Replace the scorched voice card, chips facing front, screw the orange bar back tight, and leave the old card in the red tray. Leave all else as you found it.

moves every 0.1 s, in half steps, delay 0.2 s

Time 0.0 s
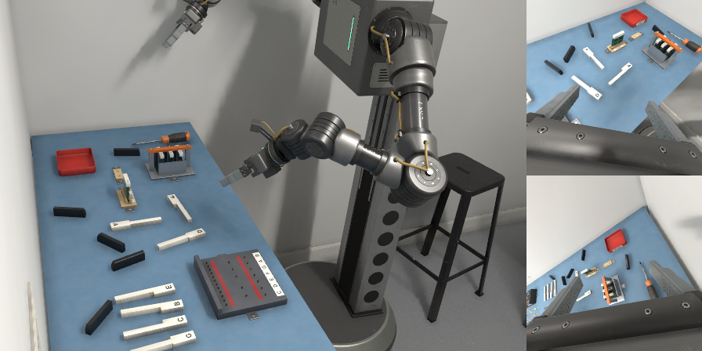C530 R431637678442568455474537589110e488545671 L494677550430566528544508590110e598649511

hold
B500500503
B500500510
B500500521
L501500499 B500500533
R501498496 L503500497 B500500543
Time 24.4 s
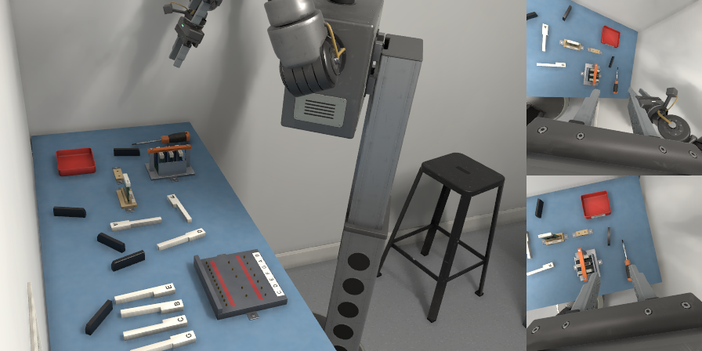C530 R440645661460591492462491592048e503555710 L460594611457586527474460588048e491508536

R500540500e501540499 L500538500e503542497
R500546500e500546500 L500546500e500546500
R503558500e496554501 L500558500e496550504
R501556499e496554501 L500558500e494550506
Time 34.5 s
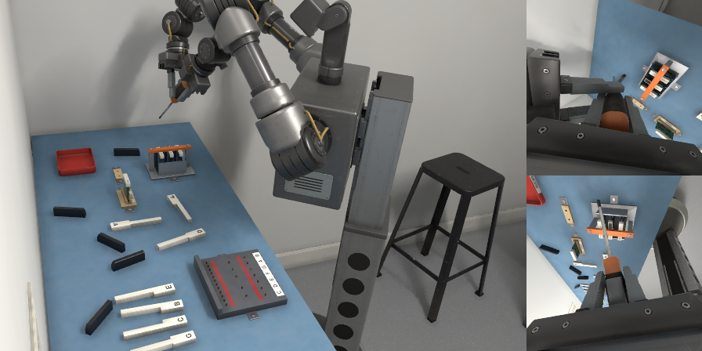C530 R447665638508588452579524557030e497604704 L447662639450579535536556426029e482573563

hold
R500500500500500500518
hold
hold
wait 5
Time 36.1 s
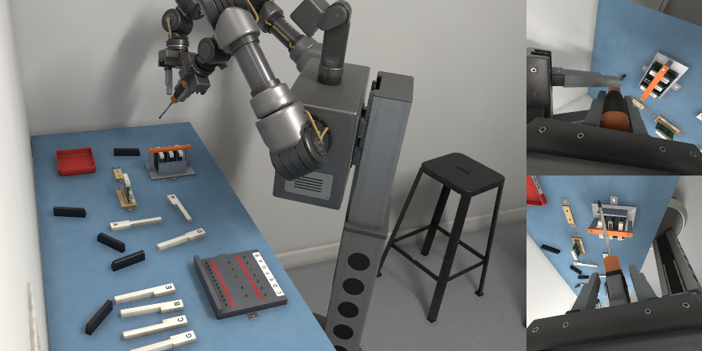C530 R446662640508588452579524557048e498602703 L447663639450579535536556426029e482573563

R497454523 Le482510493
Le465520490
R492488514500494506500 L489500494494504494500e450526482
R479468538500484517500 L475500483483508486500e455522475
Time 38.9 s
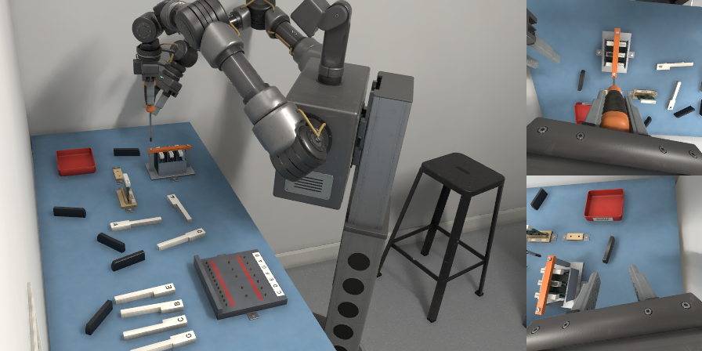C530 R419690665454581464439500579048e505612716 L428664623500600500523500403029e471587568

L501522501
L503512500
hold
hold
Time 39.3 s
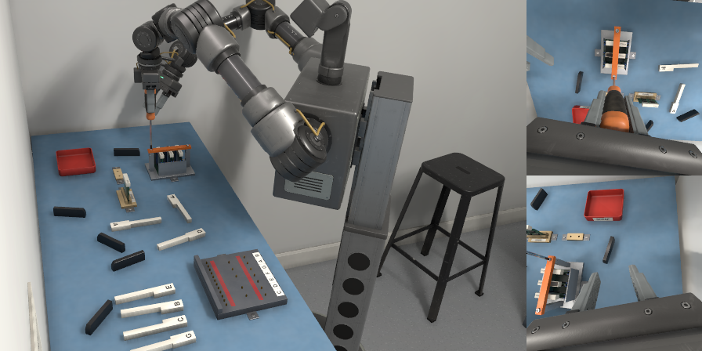C530 R419690665454581465439500579048e505612716 L429669623500600500523500403029e468589568

hold
L499506501499454499500
L499508501499406499500
L500508500500376500500
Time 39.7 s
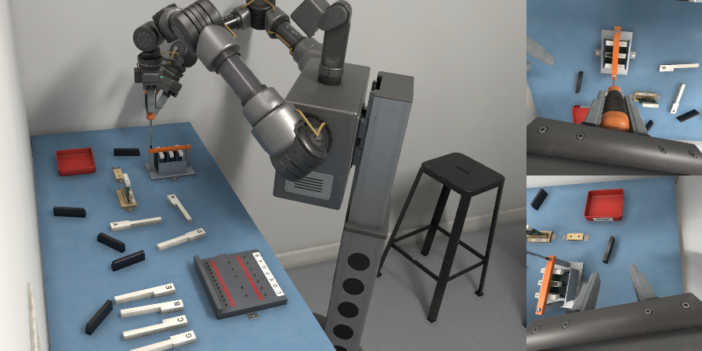C530 R419690665454581465439500579048e505612716 L429669623500600501525501403029e468589567

L500508500500374500500
L500508500501374499500
L497508500501372499500e487522504
L499508501501372499500e493512504
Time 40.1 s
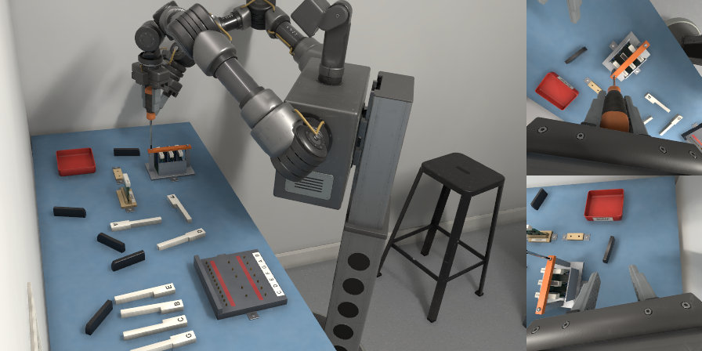C530 R419690665453581465439500579048e505612716 L429669623499600500587501450029e466593569

L499508501499372499500e500506503
L500508500500374500500e496506504
L500508500500374500500e497506500
L499508499501372499500e496504501
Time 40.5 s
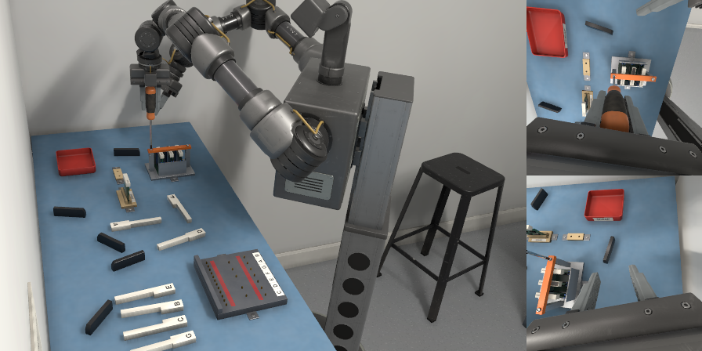C530 R419690665453581465439500579048e505612716 L428669623499600500594501533029e465595569

L499508499500374497500e499504501
L499508499500374497500e497504500
L500508500499374499500e499506501
L500508500499372499500e499504499
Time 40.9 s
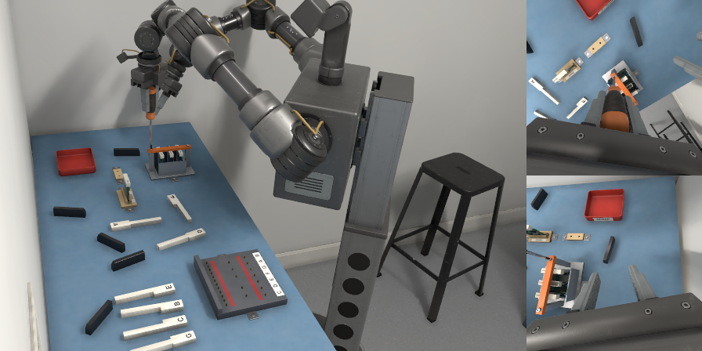C530 R419690665454581465439500579048e505612716 L428669623500600500537500593029e464595569

L500508500500374500500e497502500
L500508500501372499500e496502499
L500508500501372499500e496504496
L500508500501372499500e494504497
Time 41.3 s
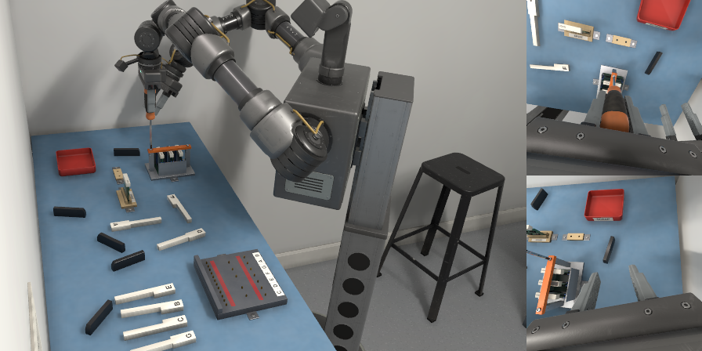C530 R419690665453581465439500579048e505612716 L428669623499600500455500589029e464595569

L500508500501374499500e494502497
L500508500501374499500e493504499
L500508500501382499500e497500497
L500508500500420500500e497500497
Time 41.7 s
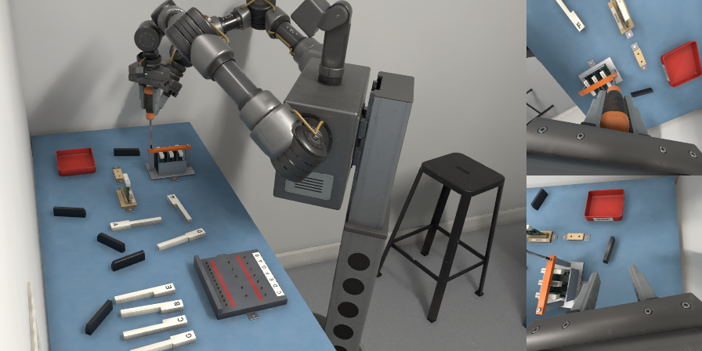C530 R419690665453581465439500579048e505612716 L428669622500600500403500524029e464595569

L500508500500464500500e497500497
Le496502499
hold
hold
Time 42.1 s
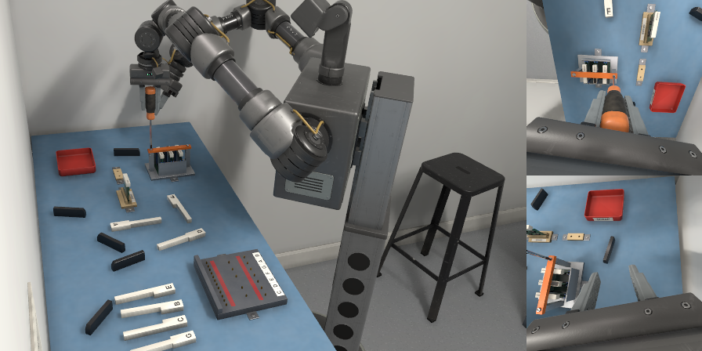C530 R419690665453581465439500579048e505612716 L428669622499600500402499479029e464595569

L499496501
L499486501501508499500
L499486501500548500500
L499490499500592500500
L501496499500620500500
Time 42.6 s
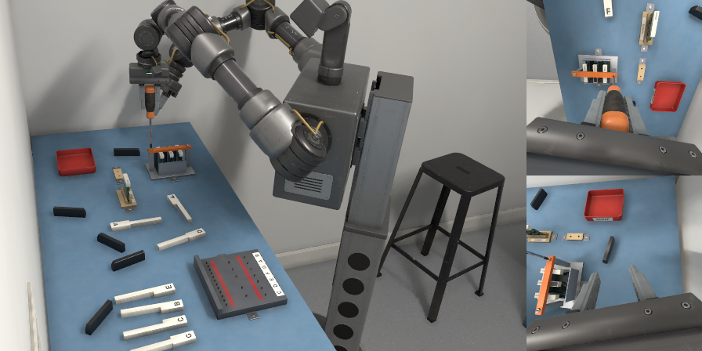C530 R419690665454581464439500579048e505612716 L428668623500600500401500483029e465594569

L500498500500626500500
L500500500500628500500
L499500501500628500500
R500500500 L500498503500628500500e507492499
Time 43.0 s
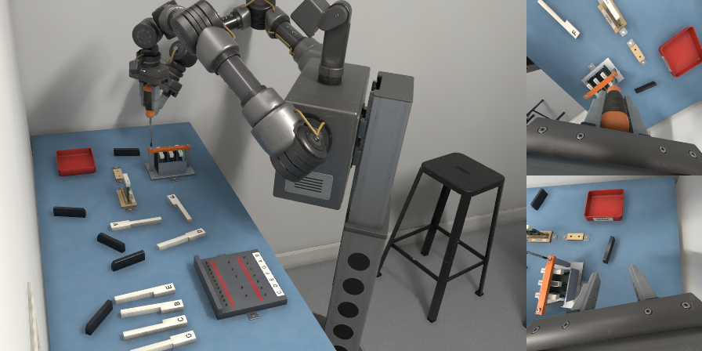C530 R419690665454581465439500579048e505612716 L428667623500600500419500558029e468590569

L501498501500628500500e501500499
L500498500501626501500e497500497
L500500500500626500500e501498499
L501500501500628500500e501498501
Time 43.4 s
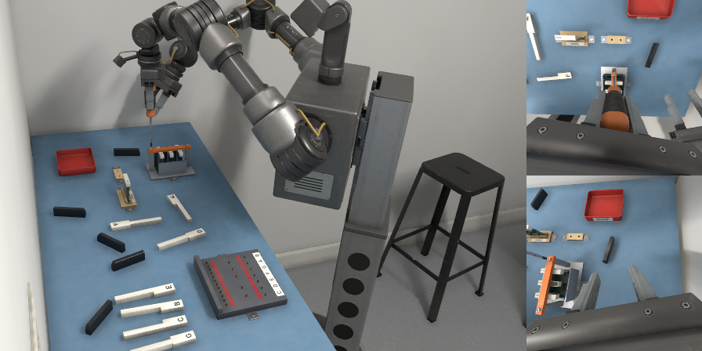C530 R419690665454581464439500579048e505612716 L428667623500600500492500600029e470588569

L501500501500630500500e501500501
L503498500500628500500e500500500
L501498499500628500500e501498499
L501498499500628500500e500498500
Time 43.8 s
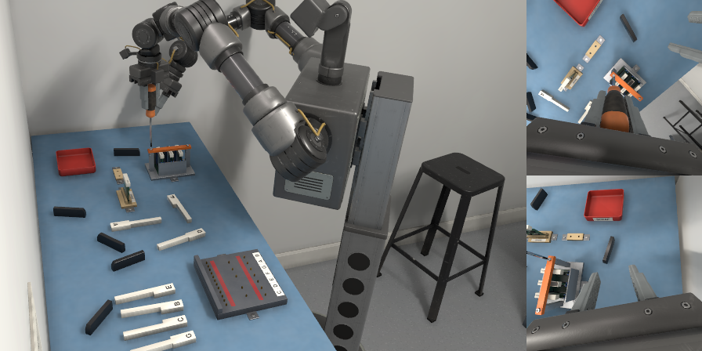C530 R419690665454581464439500579048e505612716 L428667623500600500571500571029e470588569

L501500499500628500500e499500499
L503500500500628500500e500500500
L501500499499628499500e501500499
L501498499499628499500e503498500
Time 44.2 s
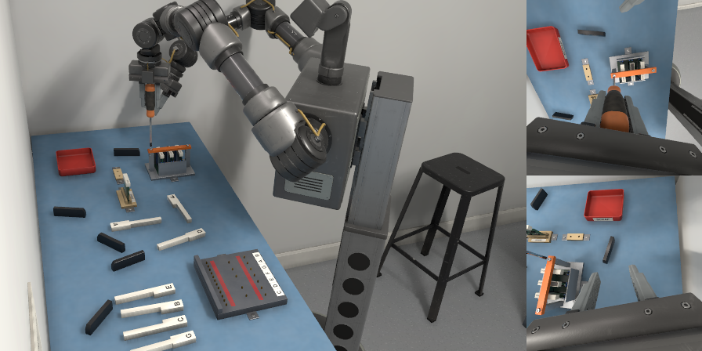C530 R419690665454581465439500579048e505612715 L428667623500600500600500491029e470588568

L501498499500628500500e501496499
L501500499500628500500
L500502497500620500500
L500510497500580500500
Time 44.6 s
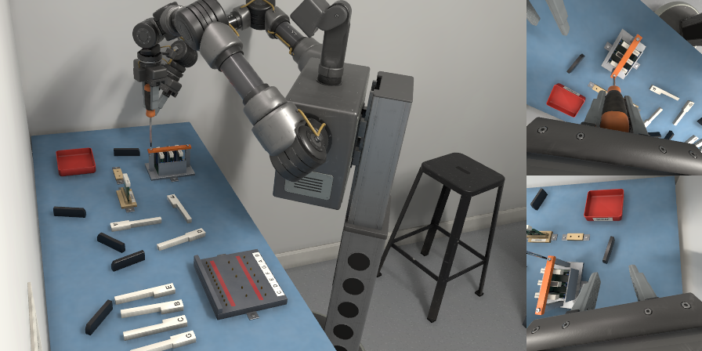C530 R419690665454581464439500579048e505612715 L429667623500600500558500418029e470587568

L501518499500526500500
L500516500500458500500
L500508500500408500500e476526499
L499508501501380499500
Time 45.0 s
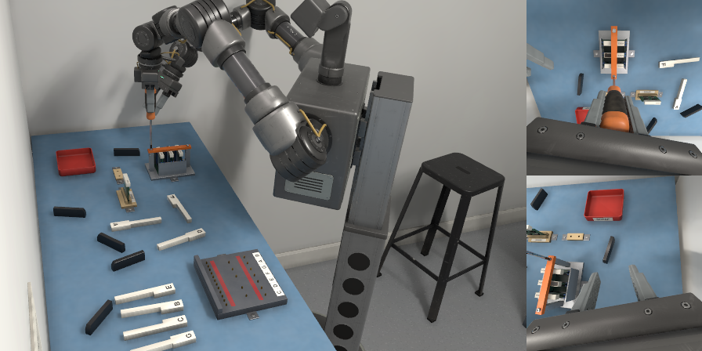C530 R419690665454581465439500579048e505612716 L429669623500600500519500402029e471586568

L499508501501372499500
L499508501501370499500
L500508500500370500500
L500508500500370500500
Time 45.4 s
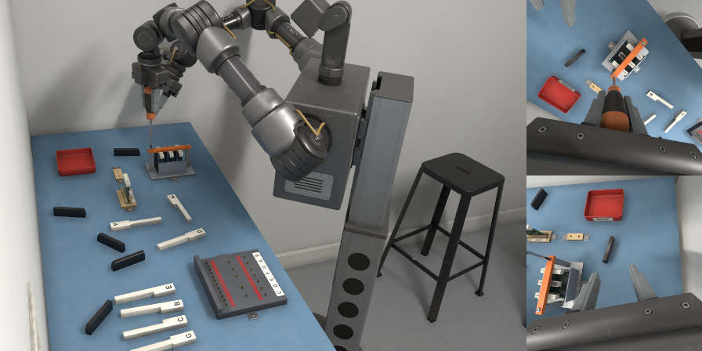C530 R419690665454581465439500579048e505612716 L429669623500600500583500444029e468590569

L499508501501368499500e484520501
L497508500501370499500e490512499
L499508499500370500500e494506497
L500508500500370500500e496506499
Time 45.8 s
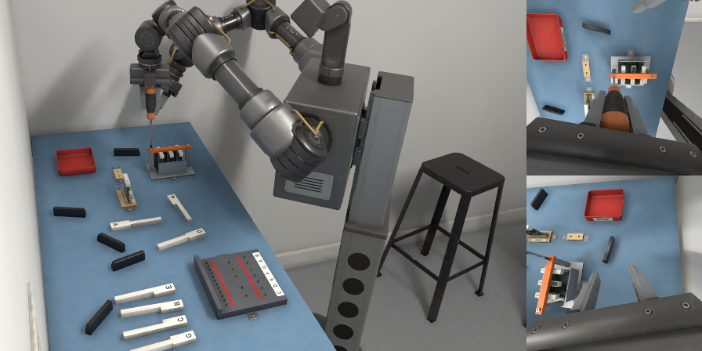C530 R419690665454581465439500579048e505612716 L428669623500600500596500528029e465595570

L500508500500368500500e497504500
L497508500500370500500e497506500
L499508499500370500500e497504500
L499508499500370500500e496504499
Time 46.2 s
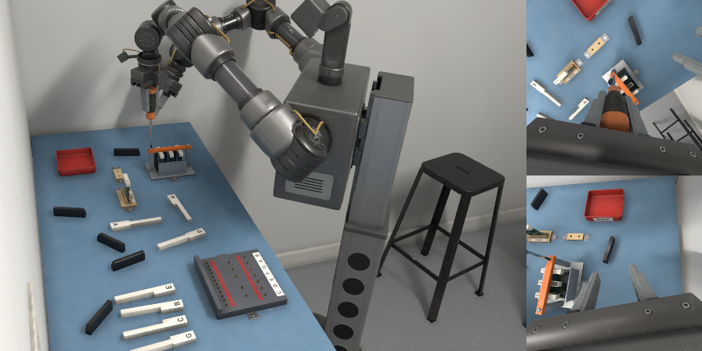C530 R419690665454581465439500579048e505612715 L428669623499600500541500591029e465595569

L499508499500370500500e496502499
L499508499501370499500e493504499
L499508499500370500500e497504500
L500508500500368500500e497504500
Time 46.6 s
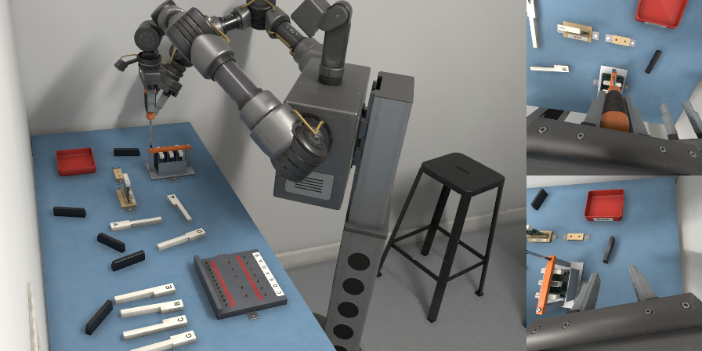C530 R419690665453581465439500579048e505612716 L428669623500600500457500590029e464595569

L500508500499368499500e499502499
L500508500500370500500e497502497
L501508499500378500500e497500497
L500508500500418500500e499502499
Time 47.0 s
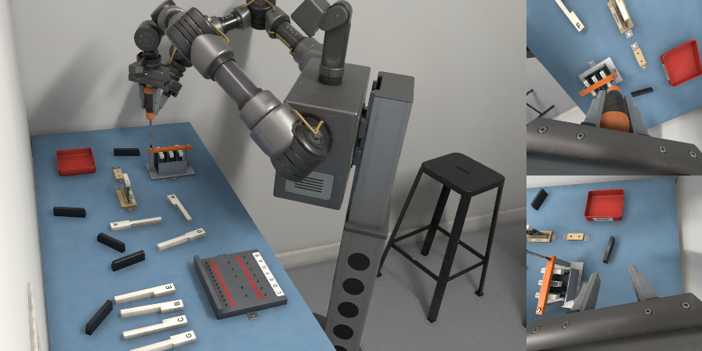C530 R419690665453581465439500579048e505612716 L428669623500600500403500525029e464595569

L500508500501462499500e497500500
hold
hold
hold
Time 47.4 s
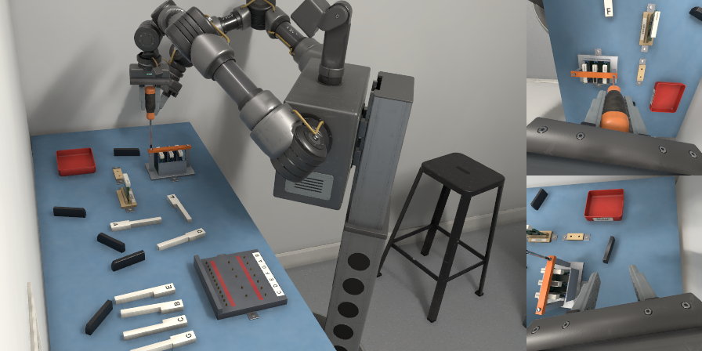C530 R419690665454581465439500579048e505612715 L428669622500600500402500479029e464595569

L500496500
L500488500500508500500
L499486501500548500500
L500490500500592500500
L500496500500618500500
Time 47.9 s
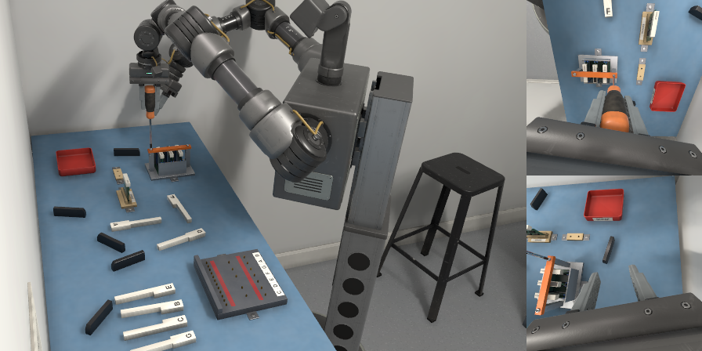C530 R419690665454581464439500579048e505612716 L428668623500600500401500483029e465594568

L500498500500626500500
L499500501500628500500
L500500500500628500500e511484500
L500498500500626500500e507492501
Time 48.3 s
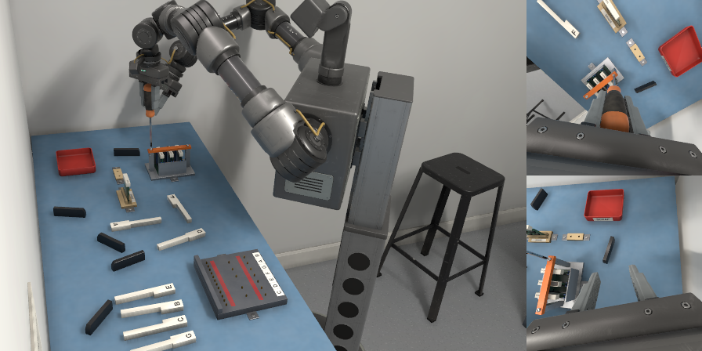C530 R419690665454581465439500579048e505612715 L428667623500600500419500558029e468590569

L501498501500628500500e503498500
L501498501500628500500e501500501
L501500501500628500500e501498501
L501500501500628500500e501498499
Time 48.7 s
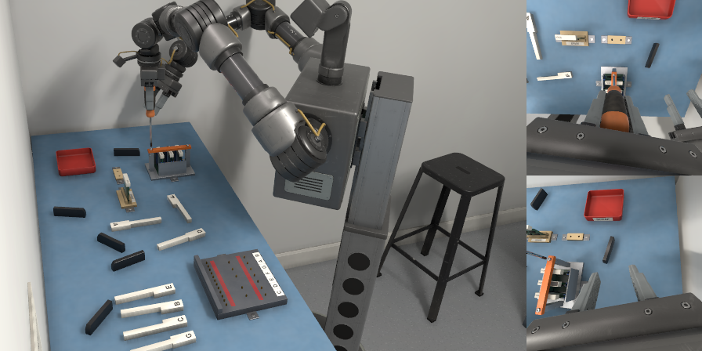C530 R419690665454581465439500579048e505612716 L428667623500600500492500600029e470588569

L501500501500628500500e501500499
L500498500500628500500e500500497
L501498499500626500500e500498497
L501498499500628500500e500498497
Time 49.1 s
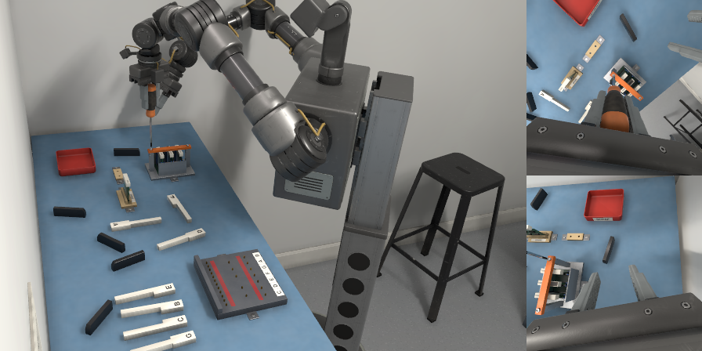C530 R419690665454581465439500579048e505612716 L428667623500600500571500570029e470588569

L503500500500628500500e500500497
L501500499500628500500e501498499
L501498499500628500500e500498497
L501498499500628500500e499498499
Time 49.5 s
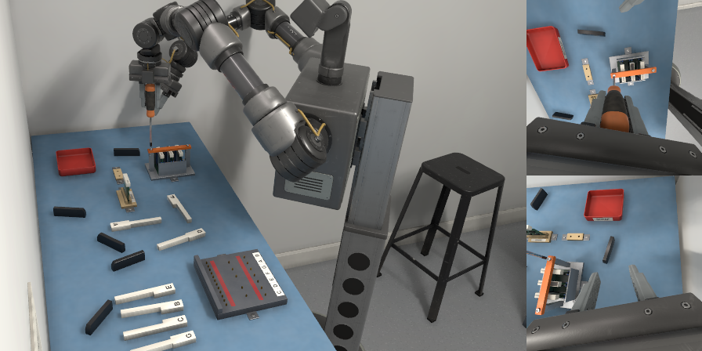C530 R419690665454581465439500579048e505612716 L428667623500600500600500491029e470588569

L501500499499628499500
L500500497499628499500
L500502497500620500500
L501510499500580500500e501496496
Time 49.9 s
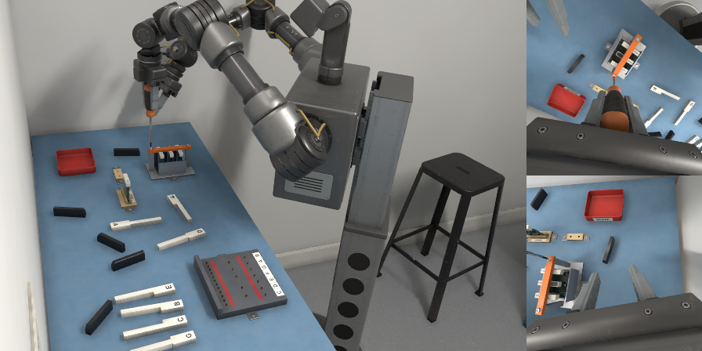C530 R419690665454581465439500579048e505612716 L428667623500600500558500418029e470587568

L501520499500526500500e490510499
L500516500500458500500
L499508501500406500500e477524497
L499508501500378500500e472532500
